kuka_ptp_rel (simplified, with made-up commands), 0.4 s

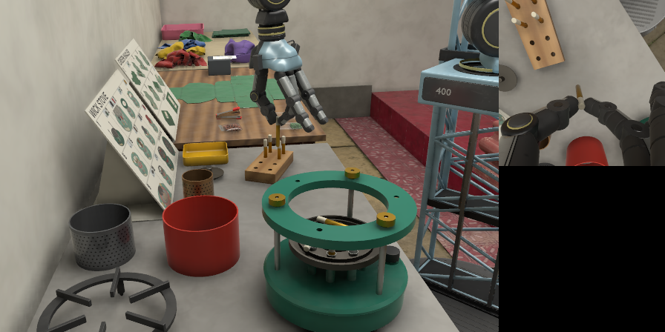R joints 59 25 24 122 -13 40 -120, 468 -320 203, -4 6 -100, -7 100 6, 4, tips 0 -16 175, 30 102 174, 0 11 177, -30 103 173. Torso joints 507. Base. Camera 1301 381 540, -66 -64 -39, -68 73 -3

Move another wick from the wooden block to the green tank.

PTP_REL {A1 -10.35, A2 -2.09, A3 1.96, A4 -1.75, A5 1.77, A6 4.89, A7 12.91}
GRIP(0.0)
SET_thumb({thumb_x 0.0, thumb_y -1.3, thumb_z 0.5})
